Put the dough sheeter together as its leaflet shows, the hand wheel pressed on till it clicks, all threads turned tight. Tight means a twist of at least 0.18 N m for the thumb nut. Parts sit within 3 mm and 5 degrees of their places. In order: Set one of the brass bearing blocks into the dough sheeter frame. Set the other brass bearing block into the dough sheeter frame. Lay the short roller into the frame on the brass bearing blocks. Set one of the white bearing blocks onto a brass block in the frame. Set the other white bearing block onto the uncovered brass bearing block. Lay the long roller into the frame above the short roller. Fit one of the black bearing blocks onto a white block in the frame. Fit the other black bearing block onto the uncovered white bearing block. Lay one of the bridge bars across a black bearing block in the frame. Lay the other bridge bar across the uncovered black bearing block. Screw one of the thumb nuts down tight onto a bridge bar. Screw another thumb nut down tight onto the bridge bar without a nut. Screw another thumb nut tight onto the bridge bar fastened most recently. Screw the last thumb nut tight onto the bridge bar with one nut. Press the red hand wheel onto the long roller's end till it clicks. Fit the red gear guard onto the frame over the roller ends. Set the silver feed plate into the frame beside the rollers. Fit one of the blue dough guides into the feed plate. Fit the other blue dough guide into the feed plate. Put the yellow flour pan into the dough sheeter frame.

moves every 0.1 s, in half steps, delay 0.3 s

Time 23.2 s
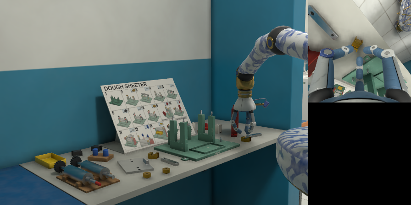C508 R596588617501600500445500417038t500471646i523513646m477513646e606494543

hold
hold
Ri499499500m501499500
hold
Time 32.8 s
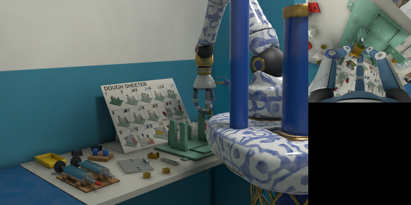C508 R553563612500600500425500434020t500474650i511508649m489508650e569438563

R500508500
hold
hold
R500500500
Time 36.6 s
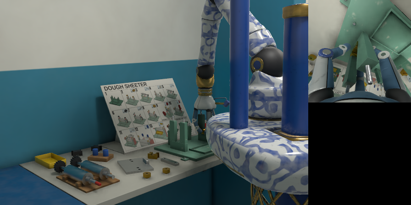C508 R553584612500600500425500434035t500465648i517512649m483512649e562448577

Rt500503499i501501499m499501500
Rt500504498i502500498m499500498
Rm498500499
R500494500i502500499m498500499
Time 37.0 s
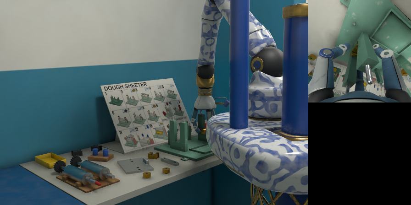C508 R553584612500600500425500434043t500466649i523515650m477515650e562448577

R500462500t500501499i500499498m500500498
R499426499
R491392492500498500500m500500499
R479382482500494500500
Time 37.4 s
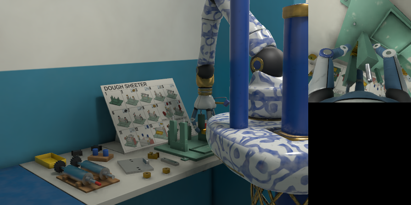C508 R553581612500600500425500434043t500469647i525515648m475514648e563447575

R447404456499486499500
R415442430499480499500
R395468416499474499500
R391480411499472499500
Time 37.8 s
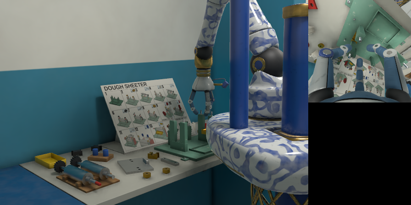C508 R546559606500600500430500429042t500470647i525514647m476514647e569436558

R389486410499472501500
R389492410499474501500
R394506411499474501500e452512478
R394524414499474501500
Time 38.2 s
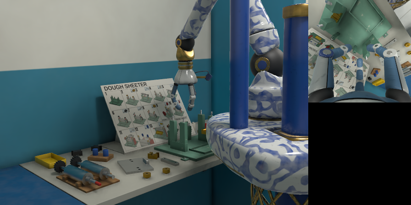C508 R526555590501600501443501418042t500470646i525514647m476514647e566434549

R405556423499476501500
R420584435499480501500
R447610456499488501500
R470622476499494501500
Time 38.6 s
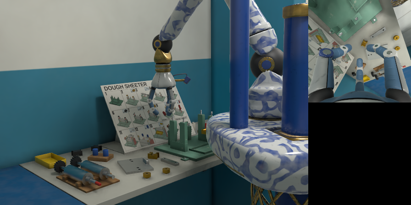C508 R504560573501600501458501409042t500470646i525514647m476514647e554438546

R487608490
R499580499
R501544501
hold
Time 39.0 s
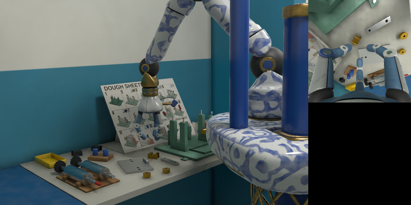C508 R496584566501600500464500407042t500470646i525514647m476514647e536451550

R501502501
hold
Rt500493500i494497500m506496500
hold
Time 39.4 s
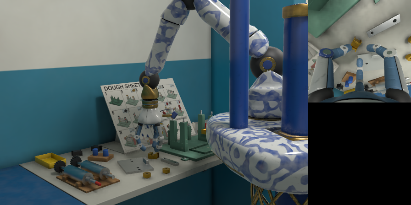C508 R496588566500600500464500407042t500470646i525514647m476514647e533454551

Ri494497500
hold
hold
hold
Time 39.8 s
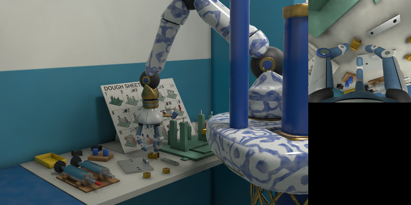C508 R497588567500600500464500407038t500463647i519511647m481511647e533454551

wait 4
R499516501501498499500
R500534503
R500538503
R501530501
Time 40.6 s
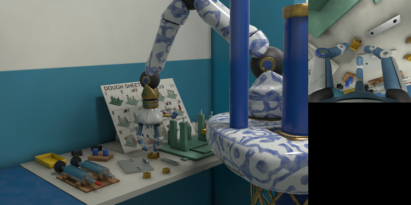C508 R497589567501600500464500407037t500463647i518511647m482511647e532455551

R500516500
R500506500
R500500500
hold
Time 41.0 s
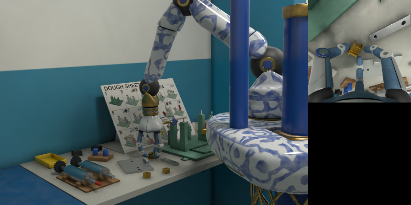C508 R496596567501600500465501406037t500463647i518511647m482511647e529460553

Rt500509500i496497500m504498500
Rt500505503i496497501
Rt500505503i496497501m504497501
Rt500505502i496498500m504497500
Rt500510499i495497500m504497500
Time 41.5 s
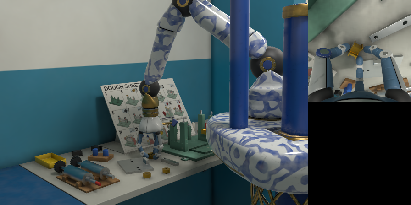C508 R496596567501600501465501406029t500468648i515509647m484509647e529460553

Rt500512498i495497499m505498500
Rt500513497i495497500
Ri495495499m504497500
Ri496493499m503494500
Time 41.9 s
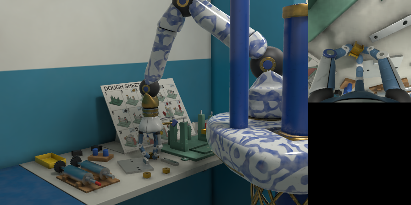C508 R496596567501600501465501406022t500473649i512508648m487508648e529460553

Rm503492499
hold
Ri498493498m502493498
hold
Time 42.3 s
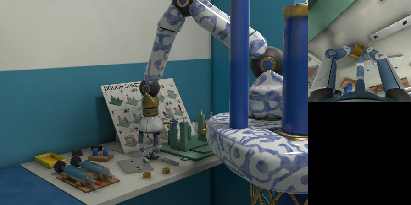C508 R496596567501600501465501406020t500474650i510509650m489509650e529460553

R500496500
R500468500
R503434503500502500500e537454480
R514400508500506500500e559434474
R526386517500514500500
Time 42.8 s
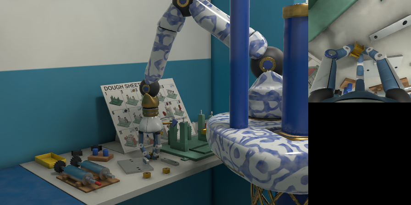C508 R497595567501600500465501406020t500474650i510509650m489509650e530458552

R547392532500526500500
R568406548500538500500
R585428559499548499500
R589450560499550499500
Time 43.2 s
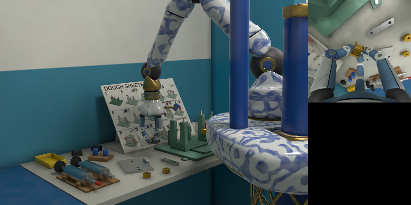C508 R500575569500600501458501409020t500474650i510509650m489509650e545444548

R571478548499540499500
R548498531501528499500
R523506517
R507504507501504499500
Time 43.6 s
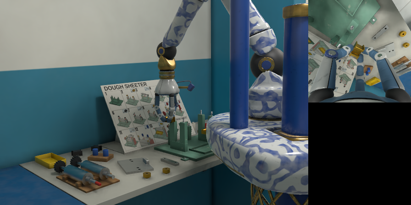C508 R517561581500600500431500427020t500474650i510509650m489509650e559436548

hold
hold
R500498500
hold
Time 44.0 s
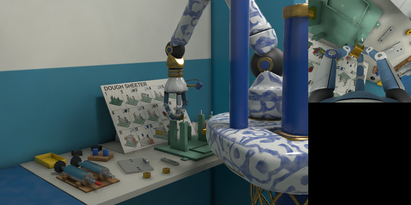C508 R521562584501600500425501433020t500474650i510509650m489509650e559436549

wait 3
R500500500499500501500
R500502500497500503500
R501506501
R500508500497498500500
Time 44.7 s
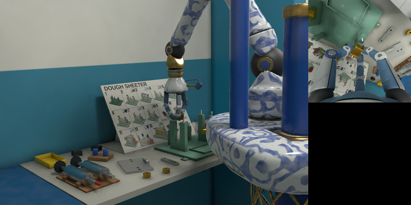C508 R521562584501600500426501433020t500474650i510509650m489509650e559436549

R500508500
R500508500500500500500
R500508500
R500508500
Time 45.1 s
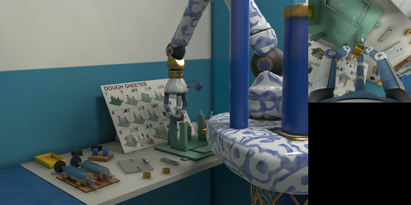C508 R521564584500600498426499433020t500474650i510509650m489509650e559437551

R500506500
hold
hold
hold
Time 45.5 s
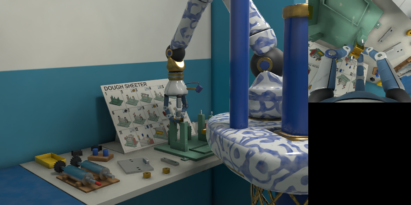C508 R521565584500600499426499433020t500474650i510509650m489509650e557438551

R501526501
R500552500
R500566500e456532527
R500564500e456534527
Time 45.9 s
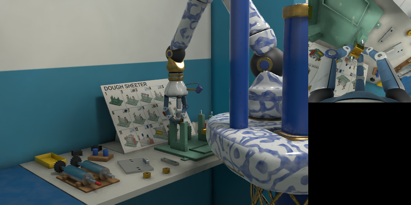C508 R521569584500600499426499433020t500474650i510509650m489509650e556439552

R501558499e463532528
R500548500e472528526
R501528499e486518514
Re496506504
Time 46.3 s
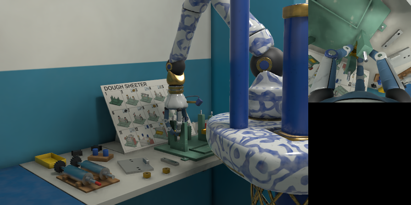C508 R521581584500600499426499433020t500474650i511509650m489509650e547446558

hold
R500500500
Rt500493500i504503500m496503500
Rt500494498
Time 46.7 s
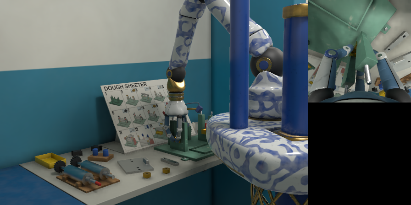C508 R521584583500600499426499433020t500474650i510509650m489509650e546448560

Ri504502500m496502500
Rt500493498i505502499m495502499
Rt500498499i505501499m495501499
Rt500501499i505501499m495501499
Rt500504499i505501499m495502499
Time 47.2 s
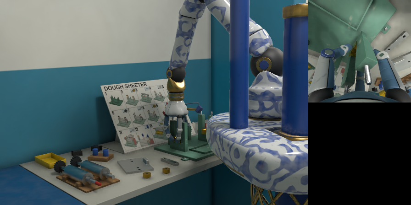C508 R521584583500600499426499433029t500468648i514511649m485511650e546448560

Rt500503500i505501499m495502499
Rt500502500i504502499
Ri503501499m498501499
hold
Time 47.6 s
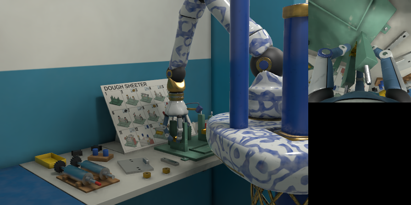C508 R521584583500600499426499433036t500468647i519512648m480512648e546448560

hold
hold
R500462500i504502500m496502500
R499422499t500494500i509505500m491505500
R490392490t500490500i512507500m488507500
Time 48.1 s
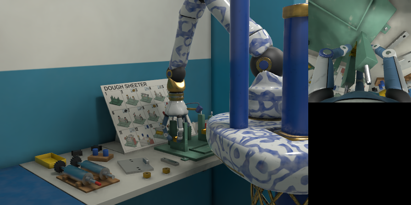C508 R521584583500600499426499433039t500469647i523513647m477513647e546448560

R474388477499500501500
R440426452497500503500
R409476427496500501500
R391512414496498501500e443522472
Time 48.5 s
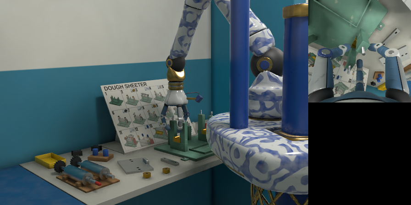C508 R518565582499600499426498433061t500461647i533519647m467519647e557438550

R389524410496498504500e435530472
R394528411494500506500e435534475
R392528413494500506500e435540475
R389528413494500506500
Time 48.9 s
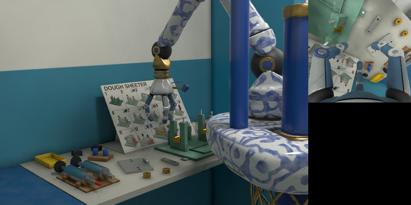C508 R501564568498600497426496433065t500459647i535520647m465521647e548441543

R389528410496498507500
R391528411496498507500
R392528413496500507500
R394526414496500507500
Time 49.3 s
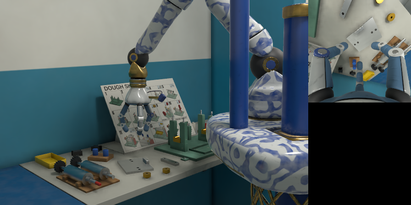C508 R478569550495600494426492433065t500459647i535520647m465521647e535450538

R398526418496500507500
R420530435e455564466
R446532458
R473520479499500504500
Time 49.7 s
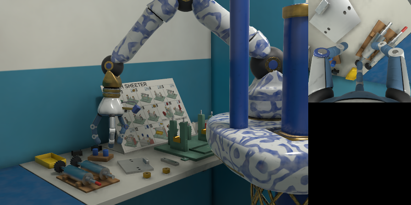C508 R456575532492599491427488432065t500459647i535520647m465521647e523463531

R490506493
hold
hold
hold
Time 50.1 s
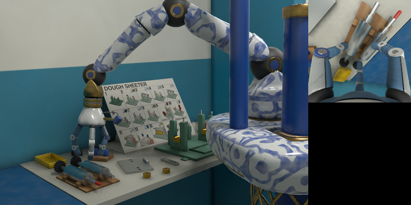C508 R446580524490599490427487432065t500459647i535520647m465521647e518470527

R499528501
R497554503499500501500
R497564503
R499552501
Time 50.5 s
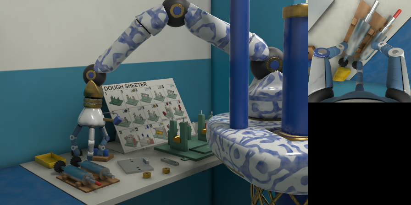C508 R446582524490599490428486432065t500459647i535520647m465521647e518471527

R501530499
R500512500
hold
hold
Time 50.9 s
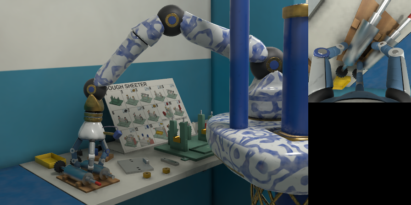C508 R446593524489599490428485433065t500459647i535520647m465521647e514477528

Rt500503500i497499500m503498500
Rt500509500i493496500m508495500
Rt500513500i489494500m511494500
R500498500t500500499i489494500m511494500
Rt500498499i489494500m511493500
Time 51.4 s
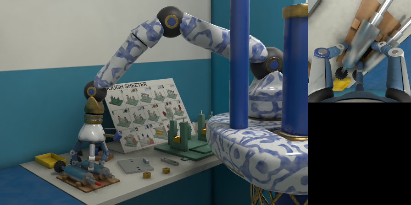C508 R446593525489599490428485433057t500463647i531518647m469518647e514478529

Rt500511497i494495497m507495497
Rt500528491i482488489m519488489
Rt500540483i471481479m530481478
Rt500540480i470478477m529477476
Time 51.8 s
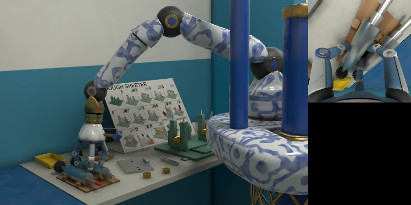C508 R446593524489599490428485433044t500462647i522514647m478514647e514477528

Rt500540479i480477483m519477483
Rt500538481i491478490m508478490
Ri493477491m507477491
Ri494477491m506476491
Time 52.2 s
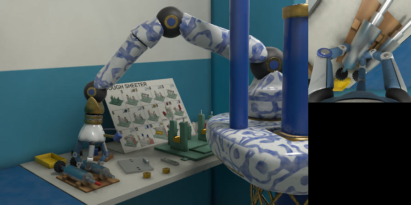C508 R446593524489599490428485433027t500465647i506513639m494513639e514478529

Ri494476490
Rt500539480i495475490m505476490
hold
Ri497475491m503475491
hold
Ri499474492m501475492
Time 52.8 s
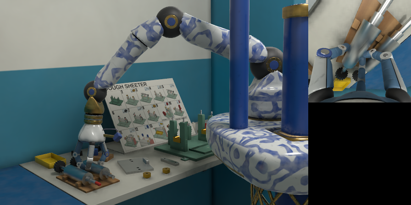C508 R446593524489599490428485433027t500464647i507512640m493512640e514478529

Rt500540479i500474492m500474492
R503490500
R509464506500504500500t500540481i483483483m518483483
R520436517500510500500
R550428544500524500500
R580438567500538500500i484481485m515481485
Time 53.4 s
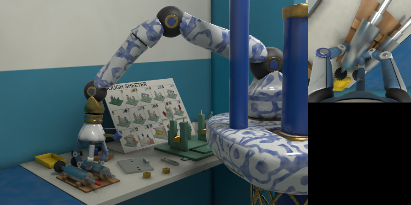C508 R447589525489599490426485434026t500464647i506512639m494512639e515476529

R597448582500546497500e559418514
R599450584500548497500
R599452582500548497500
R599450584500548497500
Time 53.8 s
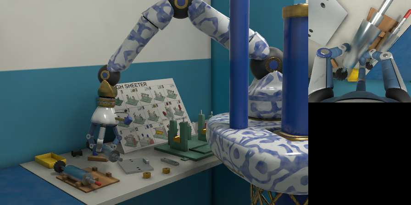C508 R460578537486599492413484452026t500465647i506513639m494513639e526459532

R599450584500550497500
R599450584500550497500
R599452584501548499500
R599452584501548499500
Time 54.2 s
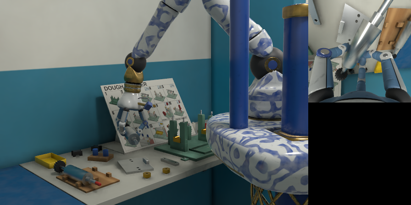C508 R480568554485599497402484484026t500465647i506513639m494513639e540445536

R598452583500548497500i485480484m515479485
R599450584500550497500e562470500
R599452584500550497500e559476500
R599456584500550497500
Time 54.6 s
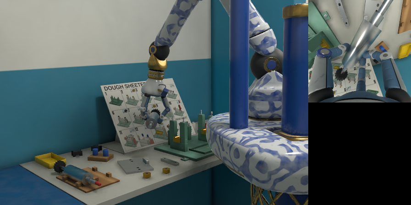C508 R501559571485599502403484519026t500465647i506513639m494513639e555436539

R601470589500550497500
R602488587500550497500
R594524582501546499500
R580562570501540499500
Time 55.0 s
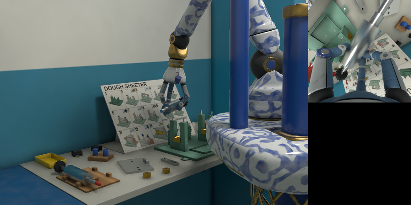C508 R521551588487599507415485551026t500464647i506513639m494513639e567432540

R555598549500528497500
R530612527500516497500i485479485m514479485
R514602511
R506574503
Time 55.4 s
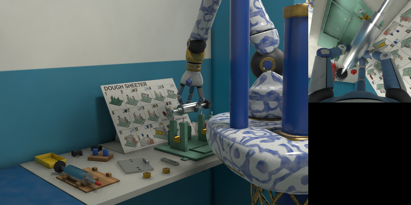C508 R537562602489599510433485572026t500465647i506513639m494513639e562435550

R503538500
Ri484482485m516482485
hold
hold
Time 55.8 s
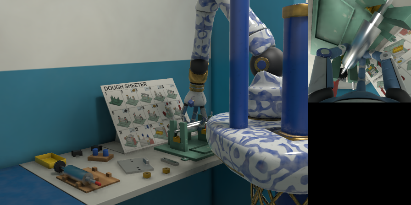C508 R539579603490599510434486574026t500464647i506513639m494513639e556443564

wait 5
R501498499
R503502500497500500500
R501504501
R501506501499500501500
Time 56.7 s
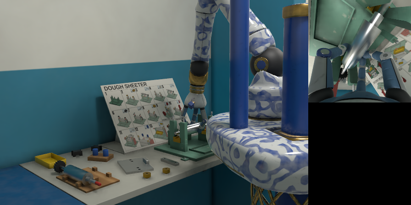C508 R539579603490599510434486574026t500465647i506513639m494513639e556443564

R501506499
R501506499
R500506500
R500506500
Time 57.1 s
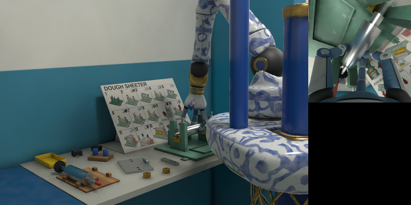C508 R539581603489599509435486574026t500465647i506513639m494513639e557444566

R503506500
R503506500
R501504499
Rt500537482
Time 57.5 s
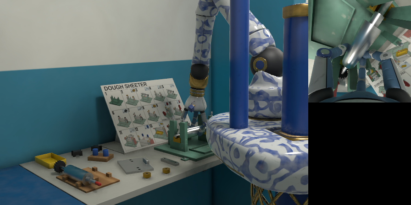C508 R539583603489599509435486574027t500465647i506513639m495513639e557445569

hold
R500500500
hold
Rt500497499i508505498m492505498
Rt500478498i510503498m490503498
Rt500477498i511501498m489501498
Rt500480498i511501498m488501499
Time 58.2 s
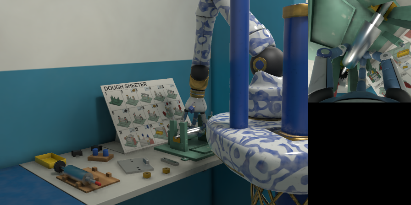C508 R539583603489599509434486574027t500465647i506514639m495514639e557446569

R500502500t500502501i513506502m486507503
Rt500511502i514509503m485510504
Rt500512502i516509505m484509505
Rt500507501i510502505m489502505
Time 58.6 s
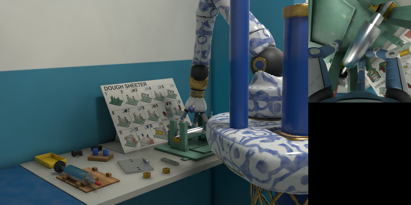C508 R539584603489599509434486574056t500444645i520517636m481517637e557446569

Rt500504500i507500504m489498504
Ri504500503m489495503
Rm488495503
Rm489497503
